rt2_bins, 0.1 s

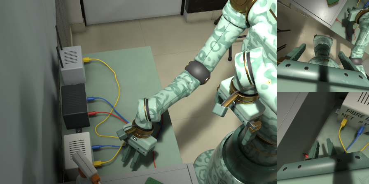R 566 -88 857, 45 20 -87, 39 -92 -1, 26. L 341 70 1151, 0 0 -100, 0 -100 0, 110. Base. Camera 774 387 1893, -28 -55 -79, -89 46 0

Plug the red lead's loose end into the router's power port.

0 122 132 128 128 127 142 195 128 128 128 128 128 128 0 128 128 128
